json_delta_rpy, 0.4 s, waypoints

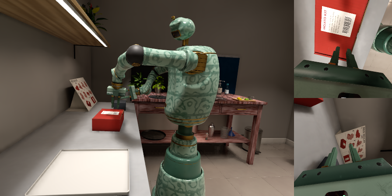R 474 -294 159, 97 1 -26, 26 0 97, 38. L 480 52 143, 8 -9 -99, -100 0 -8, 22. Base. Camera 335 1101 384, -5 -98 -17, -100 4 5

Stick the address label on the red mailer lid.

{"right": {"position": {"x": -0.3, "y": -0.1, "z": 0.0}, "rotation": {"roll": -0.2, "pitch": 0.1, "yaw": 0.1}}, "left": {"position": {"x": -7.5, "y": 91.3, "z": 18.0}, "rotation": {"roll": 0.2, "pitch": 0.1, "yaw": 0.0}, "grip": 0.33}, "base": {"forward": 0.4, "left": -0.1, "turn_left": 0.0}}
